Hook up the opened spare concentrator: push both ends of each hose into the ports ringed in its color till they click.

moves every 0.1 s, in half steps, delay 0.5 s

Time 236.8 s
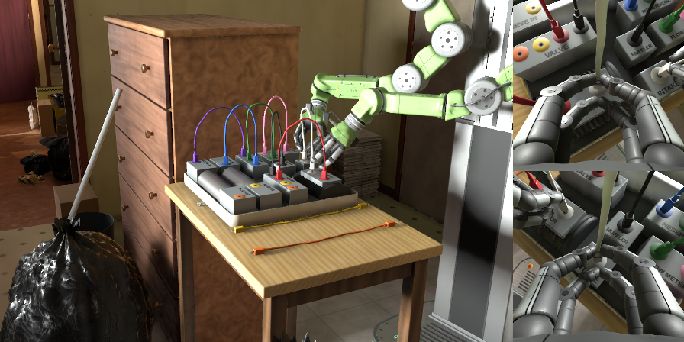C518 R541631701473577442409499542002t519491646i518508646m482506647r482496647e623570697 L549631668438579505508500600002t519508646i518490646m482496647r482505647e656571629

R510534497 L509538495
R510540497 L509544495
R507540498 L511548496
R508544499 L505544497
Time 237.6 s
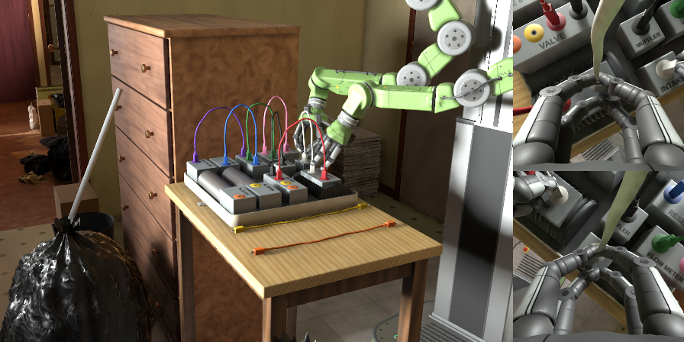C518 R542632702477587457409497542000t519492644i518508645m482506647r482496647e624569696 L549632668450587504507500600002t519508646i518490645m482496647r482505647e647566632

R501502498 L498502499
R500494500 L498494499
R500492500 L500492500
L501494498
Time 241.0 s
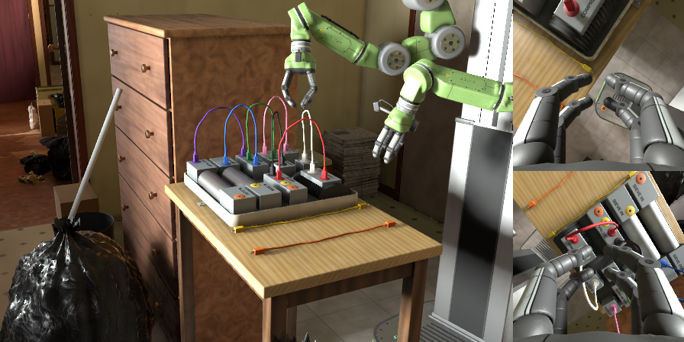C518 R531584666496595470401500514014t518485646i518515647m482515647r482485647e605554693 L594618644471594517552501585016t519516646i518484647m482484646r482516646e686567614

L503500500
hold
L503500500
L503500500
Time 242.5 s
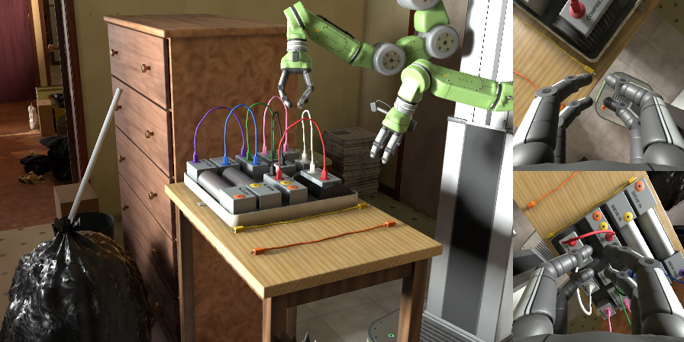C518 R527583662497595470400499508014t518485646i518515647m482515647r482485647e597554694 L591618645470594516547501588016t519516646i518484647m482484646r482516646e683567621

B508462540
B505472529
B503485516
hold
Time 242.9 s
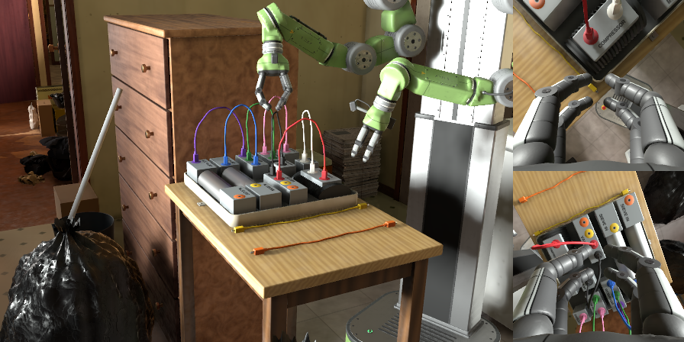C518 R511584656503595469400500492014t518485646i518515647m482515647r482485647e577554697 L576618649468594510533501594016t519516646i518484647m482485646r482516646e673567638

hold
hold
hold
hold
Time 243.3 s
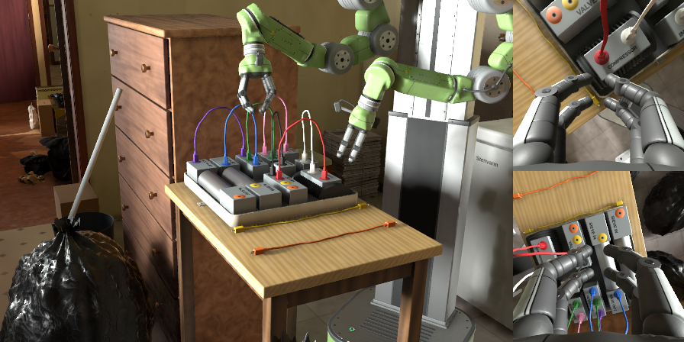C518 R500584648506595470402500480014t518485646i518515647m482515647r482485647e561554697 L566618648467594506521501598016t519516646i518484647m482484646r482516646e664567650

hold
hold
hold
hold
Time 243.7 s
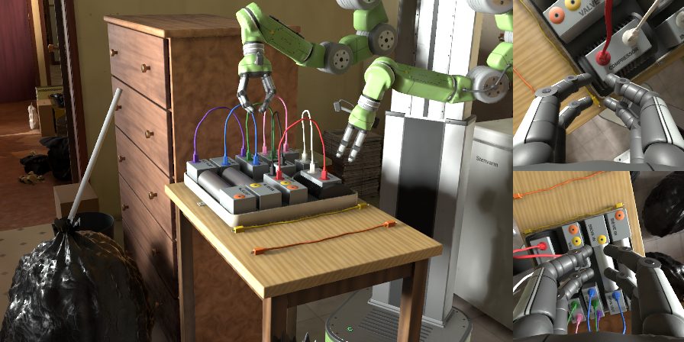C518 R501583647506595470402500479014t518485646i518515647m482515647r482485647e560554697 L567618648467594506520501598016t519516646i518484647m482484646r482516646e664566650

hold
R504502495502494501500 L512508494500512497500
R502508491503486502500 L520518488499526492500
R501514486506480502500 L526528480497540488500
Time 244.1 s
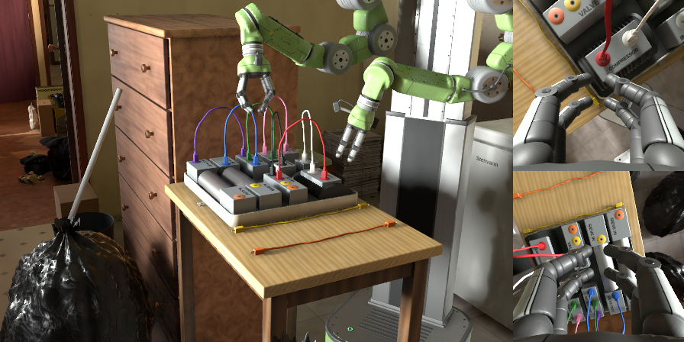C518 R500584647507595470402500479014t518485646i518515647m482515647r482485647e560554697 L566618648467594506521501598016t519516646i518484647m482484646r482516646e663567650

R500518480507474501500 L533534475494548488500
R500520477508472503500 L537540473491554485500
R503520477508472503500 L538540474491556485500
R505518478506472505500 L537538476490556487500
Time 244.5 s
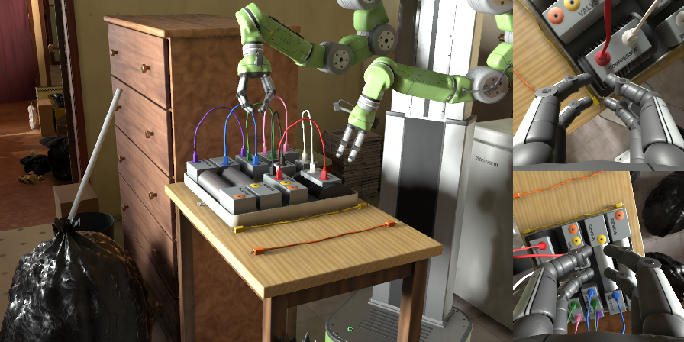C518 R500584647507595470402500478014t518485646i518515647m482515647r482485647e560554697 L567619648468594507523501597016t519516646i518484647m482485646r482516646e663567651

R505516478506472505500e489496481 L536540477487554487500
R503518480506472505500e492490484 L535548482486554489500
R503518480505474504500e494488485 L530556485486550492500
R503512487503482502500 L519560495491534495500
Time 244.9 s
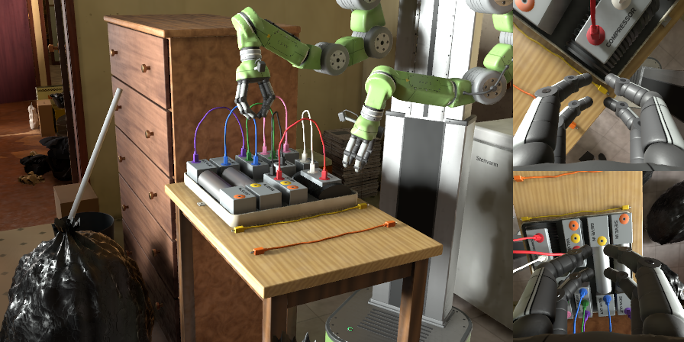C518 R500588643510597476408500462014t518485646i518515647m482515647r482485647e557554694 L573626643480597512553500585016t519516646i518484647m482484646r482516646e661568650

R502504494502492501500 L508554503494518498500
L502534507
hold
hold
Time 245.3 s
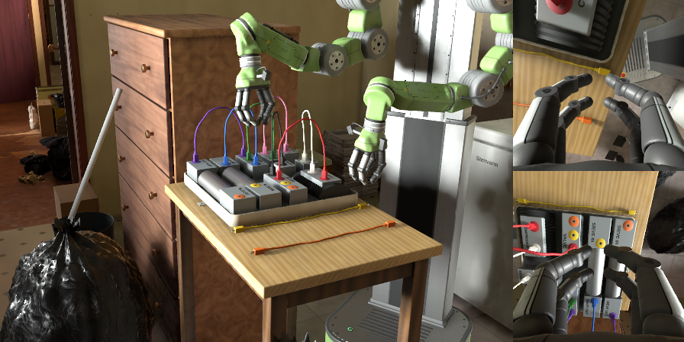C518 R500592638511598483417500444014t518485646i518515647m482515647r482485647e554554690 L580634638493599510581500558016t519516646i518484647m482484646r482516646e660570650

hold
hold
hold
L500500500
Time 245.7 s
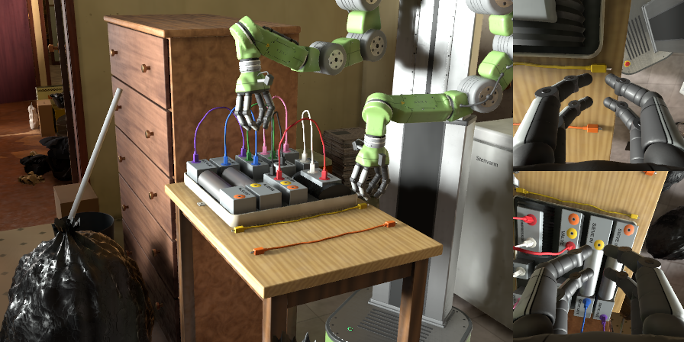C518 R500594636512598486422500438014t518485646i518515647m482515647r482485647e554553688 L583645638497600506590500544016t519516646i518484647m482484646r482516646e659573650

hold
hold
L502498501
hold
hold
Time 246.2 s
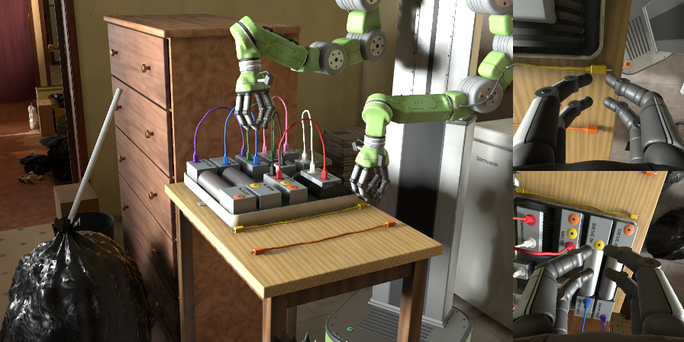C518 R500594637512598486422500438014t518485646i518515647m482515647r482485647e554553688 L583645638497600506590500544016t519516646i518484647m482484646r482516646e660573650

L499508507
L497518513
L495524516
L494526513
L498524509
L500518503
L505510497
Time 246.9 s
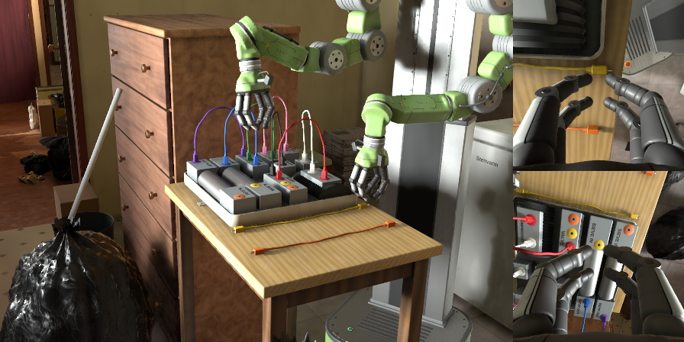C518 R500594637512598486422500438014t518485646i518515647m482515647r482485647e554553688 L582646638497600506590500544016t519516646i518484647m482484646r482516646e659574650

L510504487
L513500480
L515500474
L515498471
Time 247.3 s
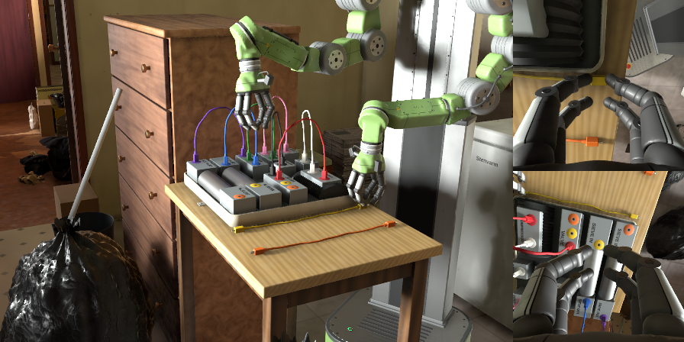C518 R500594637512598486422500438014t518485646i518515647m482515647r482485647e554553688 L581651641497600506590500544016t519516646i518484647m482484646r482516646e658575650

L515498471
L513498474500500500500
L513498480
L509490489
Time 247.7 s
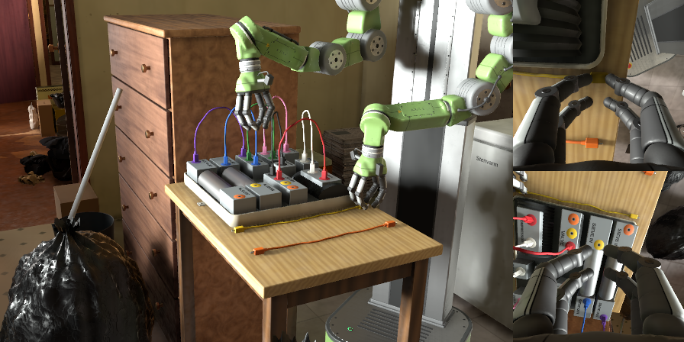C518 R500594637512598486422500438014t518485646i518515647m482515647r482485647e554553688 L582652639497600506590500544016t519516646i518484647m482484646r482516646e658575650

L504480495
L502468501498498499500
L502462501497492498500
L502472504489476494500
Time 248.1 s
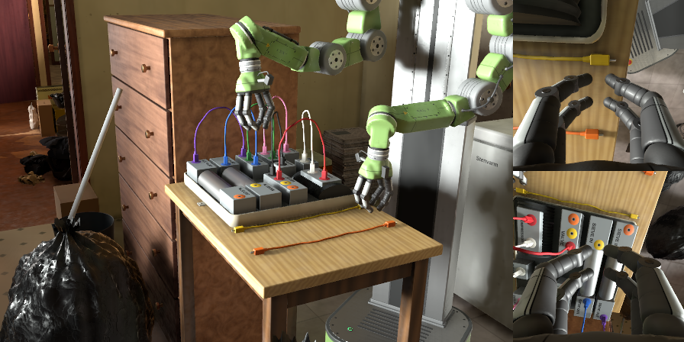C518 R500594637512598486422500438014t518485646i518515647m482515647r482485647e554553688 L585652633497600506590500544016t519516646i518484647m482484646r482516646e660575650

L505490507483460489500
L504498508481450485500
L504500508482448484500
L501498508482448484500
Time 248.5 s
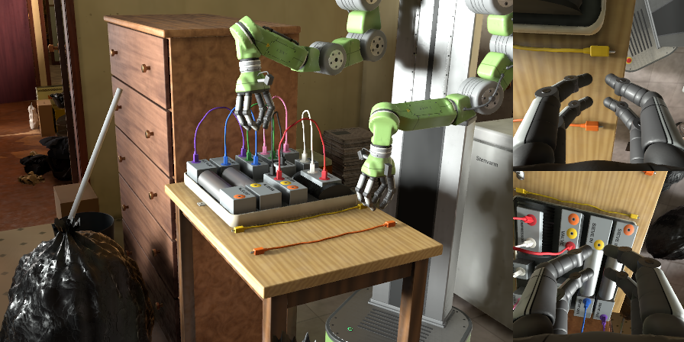C518 R500594637512598486422500438014t518485646i518515647m482515647r482485647e554553688 L586649631497600506590500544016t519516646i518484647m482484646r482516646e660574650

L501500508485448480500
L498500509486448479500
L498500509487448477500
L497500508490448477500
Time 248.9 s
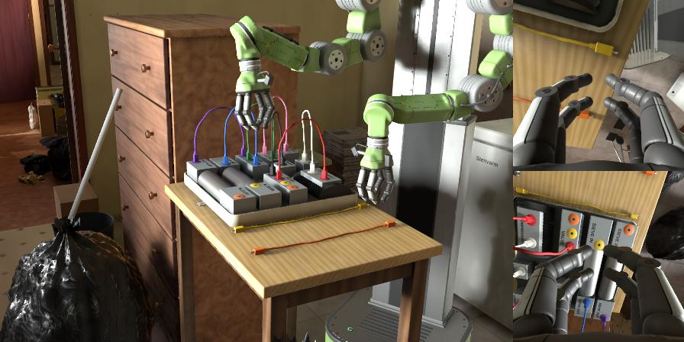C518 R500594637512598486422500438014t518485646i518515647m482515647r482485647e554553688 L587646632504600497576499565016t519516646i518484647m482484646r482516646e659572650

L498500506493448477500
L496500505496448476500
L496500505497448475500
L495500503500450477500
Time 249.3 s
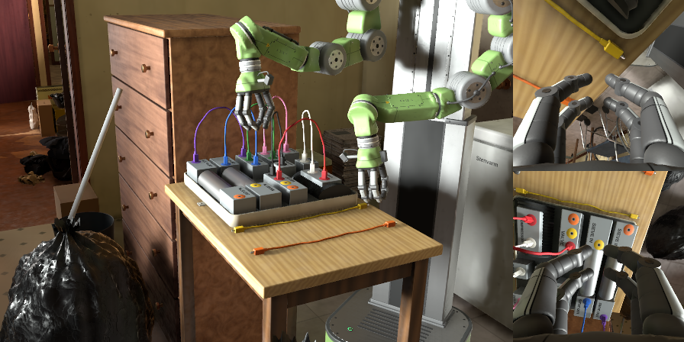C518 R500594637512598486422500438014t518485646i518515647m482515647r482485647e554553688 L587646633520597490548499588016t519516646i518484647m482484646r482516646e649570649

L498502503502456478500
L500500500500472487500
hold
L503498502500498500500
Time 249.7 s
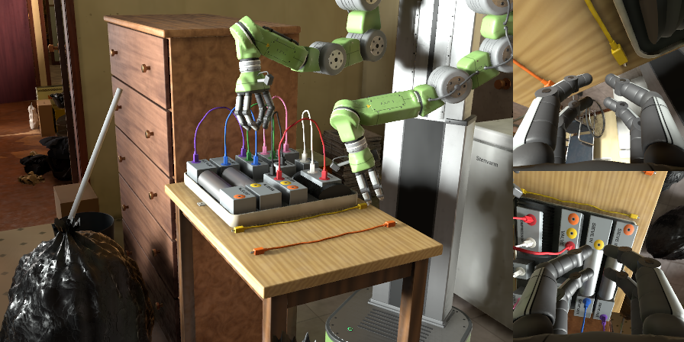C518 R500594637512598486422500438014t518485646i518515647m482515647r482485647e554553688 L586646635540592495513500599016t519516646i518484647m482484646r482516646e635565647

hold
hold
Re498498499 L503506510498510519500e546522513
L501510518496518538500e590536525
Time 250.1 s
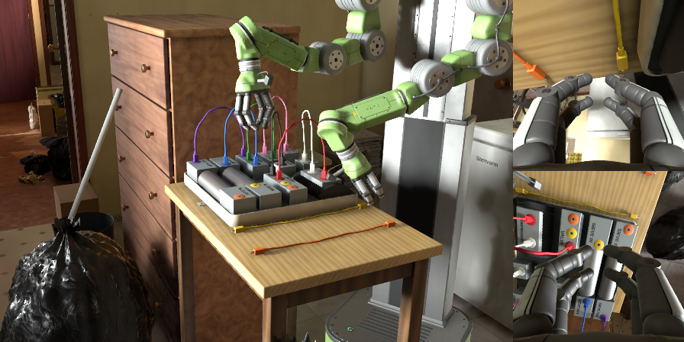C518 R500594637512598486422500438014t518485646i518515647m482515647r482485647e554553688 L586646635552585509483500599016t519516646i518484647m482484646r482516646e622561643

L505510527496524548500
R507496501500498503500 L502508527497524549500
L501514524498522547500
L500518520501520541500
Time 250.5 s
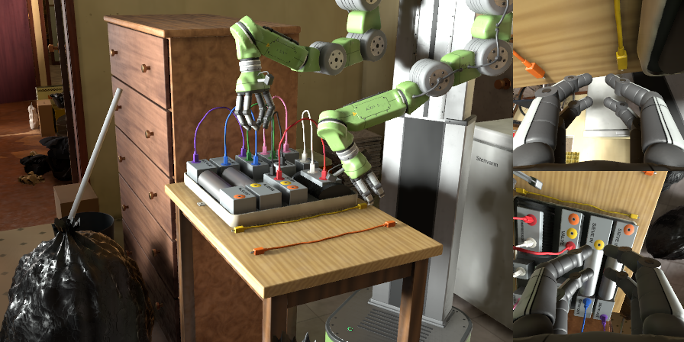C518 R500593637512598486422500438014t518485646i518515647m482515647r482485647e554553689 L586646636552585509482500598016t519516646i518484647m482484646r482516646e622561643

L500520513502512527500
L501522506t500506502
L503518500t500510504
L505514494t500512505
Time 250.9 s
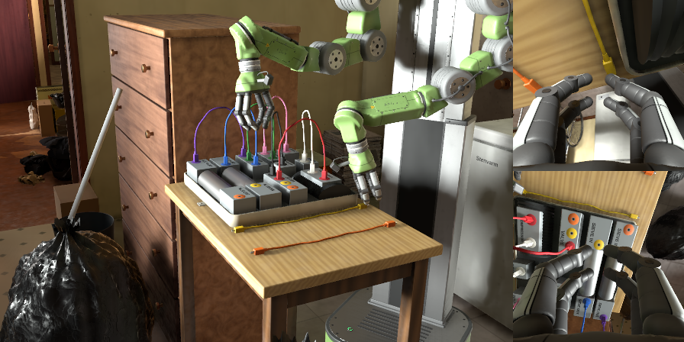C518 R500593637511598486422500437014t518485646i518515647m482515647r482485647e554553688 L585648640526596501497500600016t519516646i518484647m482484646r482516646e642567648

L511514486498500496500t500512505
L516514480t500511504
L515506474t500508502
L519508472
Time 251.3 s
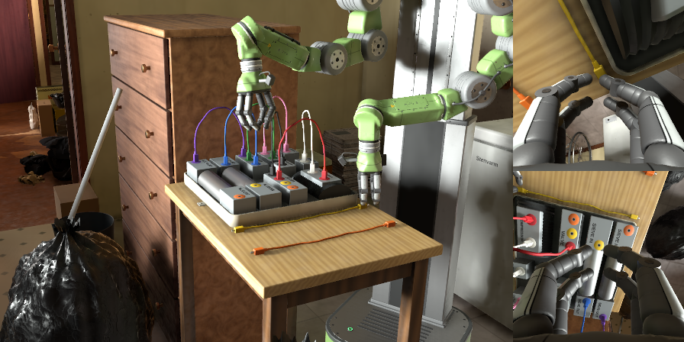C518 R501594636511598486422500437014t518485646i518515647m482515647r482485647e554553688 L584651642506600500506500600008t518508643i518484647m482484646r482516646e655570650

L521510473t500501500
L521508476t500498500
L515502484t500495500
L505492494499496492500t500496500
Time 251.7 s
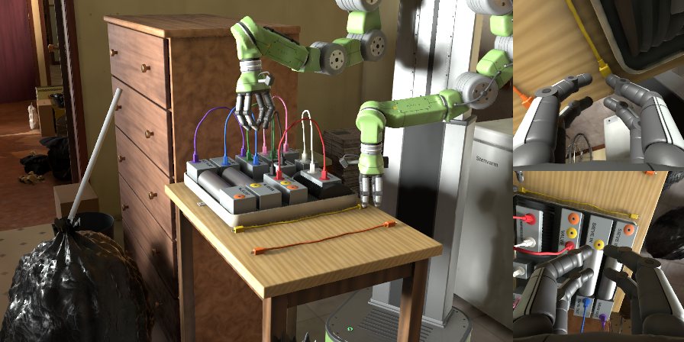C518 R500594637511598486422500437014t518485646i518515647m482515647r482485647e554553688 L585651639505600501507499600018t518518647i518484647m482484646r482516646e656571650

L495482503497490478500t500495499
L491482508498482463500
L487484507499478453500t500498499
L487484507503478451500
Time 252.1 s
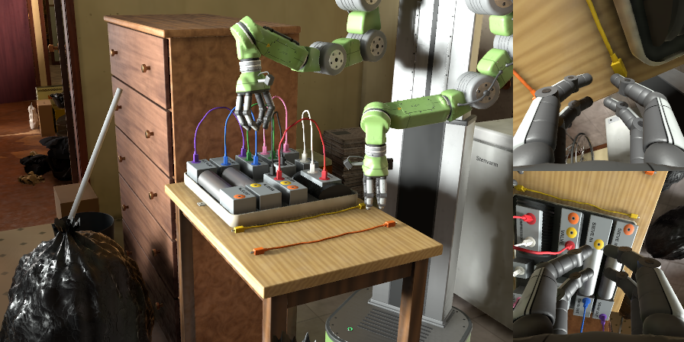C518 R500594637511598486422500437014t518485646i518515647m482515647r482485647e554553688 L588652634506600501507499600022t519522648i518484647m482484646r482516646e657571650

L486484504504478452500
L489486504504480460500
L496490502503488474500
hold
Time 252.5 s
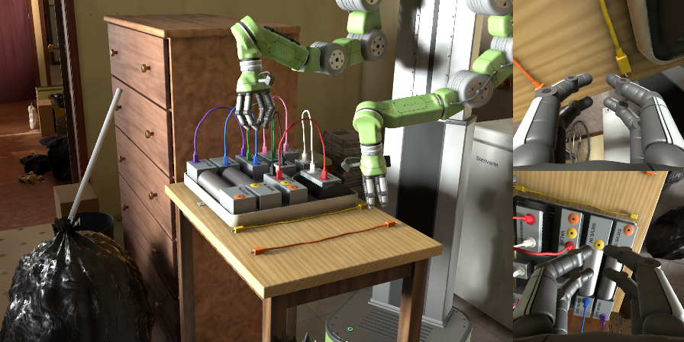C518 R501594636511598486422500437014t518485646i518515647m482515647r482485647e554553688 L588649634520598501500499600017t519517647i518484647m482484646r482516646e649569648

hold
hold
L502502507499506512500t500502500i500498500m500497500r500503500
L501506511497510523500
